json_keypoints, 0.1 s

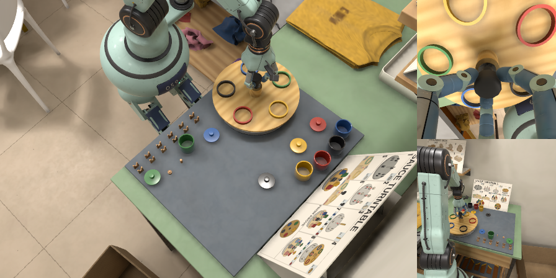R 351 97 149, 0 1 -100, -76 -65 0, 26, tips 0 -20 146, 19 11 146, -18 11 146. Base. Camera 797 -463 1171, -36 27 -89, 71 70 -7
{"arm": {"points": [351.1, 96.5, 269.4, 368.5, 112.2, 149.5, 333.4, 82.1, 149.4], "thumb": [0.0, -19.9, 146.1], "index": [19.4, 11.1, 145.6], "middle": [-18.3, 10.6, 146.3]}, "base": [0.0, 0.0, 0.000]}

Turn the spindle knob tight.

{"arm": {"points": [351.9, 96.2, 269.4, 365.2, 103.8, 149.3, 337.7, 88.1, 149.5], "thumb": [0.0, 9.0, 129.1], "index": [-15.2, -8.9, 119.8], "middle": [16.7, -9.9, 119.3]}, "base": [0.0, -0.1, 0.000]}
